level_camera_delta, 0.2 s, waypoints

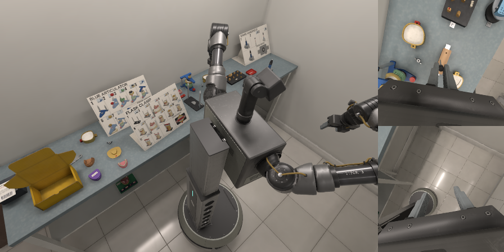R 712 748 628, 7 91 40, 98 0 -18, 62. L 214 920 1377, 15 98 16, 72 0 -69, 12. Base. Camera 1102, 0 76 65, 100 0 0

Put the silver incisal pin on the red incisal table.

R500500500500500500500 L445478491501481501488 B500500500
